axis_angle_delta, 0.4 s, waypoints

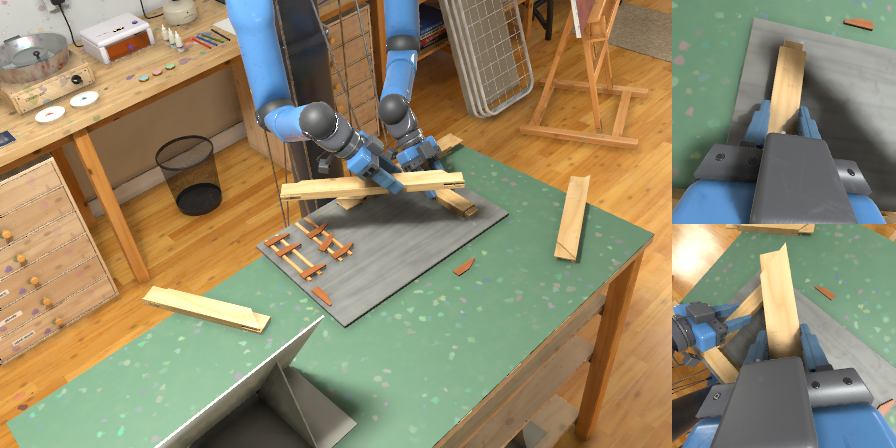R 488 -149 166, 39 54 -74, 81 -59 0, 45. L 449 9 31, 68 3 -74, 4 -100 0, 39. Base. Camera 1387 -829 1028, -66 38 -65, 58 81 -11

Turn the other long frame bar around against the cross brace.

right position: 0.0 0.0 0.0; rotation: -0.89 0.46 -0.01 0.1; gripper: 3.5
left position: 0.0 0.0 0.0; rotation: -0.22 -0.97 0.13 0.3; gripper: 5.4
base: 0.0 0.0 0.0
